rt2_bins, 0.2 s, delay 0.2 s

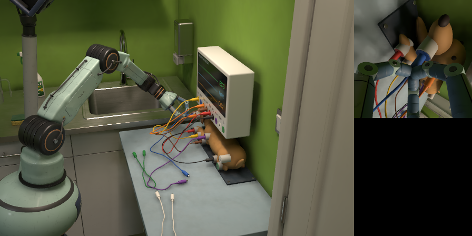R 595 324 101, 69 -38 -61, 26 -66 70, 1, tips 0 -10 132, 4 2 130, -9 6 134. Camera 130 -1302 887, 23 88 -43, 97 -25 -1

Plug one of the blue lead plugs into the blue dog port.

0 124 128 129 128 128 128 207 128 128 128 128 128 128 128 128 128
